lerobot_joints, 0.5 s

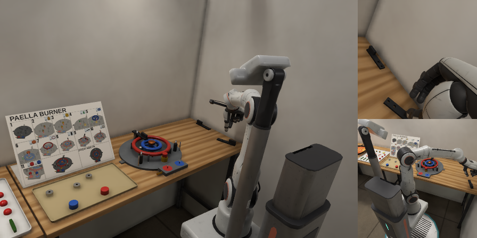R joints 35 -6 114 -41 36 35, 508 -367 125, 11 -14 -98, 53 -83 18, 22, tips 21 45 177, 33 88 178, 9 88 178, -14 57 94, -31 55 85. Torso joints 301. Base. Camera -480 796 760, 72 -57 -39, -58 -81 12
{"j1.pos": 34.8, "j2.pos": -5.9, "j3.pos": 113.9, "j4.pos": -41.4, "j5.pos": 36.0, "j6.pos": 35.5, "grip.pos": 16, "thumb_x.pos": 21.4, "thumb_y.pos": 44.9, "thumb_z.pos": 176.8, "index_x.pos": 33.3, "index_y.pos": 87.8, "index_z.pos": 177.6, "middle_x.pos": 9.1, "middle_y.pos": 87.8, "middle_z.pos": 177.8, "ring_x.pos": -13.9, "ring_y.pos": 57.3, "ring_z.pos": 94.2, "little_x.pos": -30.6, "little_y.pos": 55.4, "little_z.pos": 85.2, "t1.pos": 301.3, "forward.pos": 0.0, "left.pos": 0.0, "turn_left.pos": 0.0}

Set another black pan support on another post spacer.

{"j1.pos": 38.2, "j2.pos": -0.8, "j3.pos": 115.8, "j4.pos": -54.4, "j5.pos": 31.2, "j6.pos": 53.2, "grip.pos": 16, "thumb_x.pos": 21.3, "thumb_y.pos": 45.1, "thumb_z.pos": 176.9, "index_x.pos": 33.8, "index_y.pos": 88.2, "index_z.pos": 177.4, "middle_x.pos": 9.1, "middle_y.pos": 87.8, "middle_z.pos": 178.3, "ring_x.pos": -14.0, "ring_y.pos": 57.7, "ring_z.pos": 93.8, "little_x.pos": -30.0, "little_y.pos": 54.7, "little_z.pos": 84.7, "t1.pos": 301.4, "forward.pos": 0.0, "left.pos": 0.0, "turn_left.pos": 0.0}
